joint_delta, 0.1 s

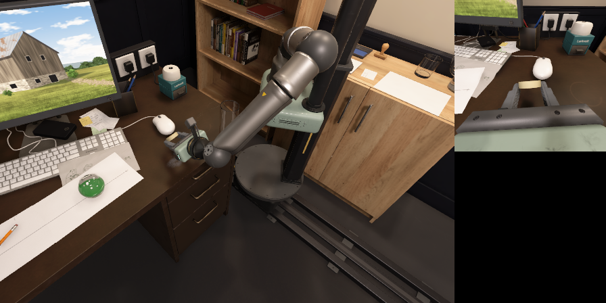R joints -95 64 -38 91 -35 57 125, 408 414 801, 76 -51 -41, -52 -85 9, 43. Torso joints 447. Base. Camera 165 989 1418, 7 -67 -74, -98 -17 6

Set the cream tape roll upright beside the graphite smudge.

R486517494501514490556490 B500500500
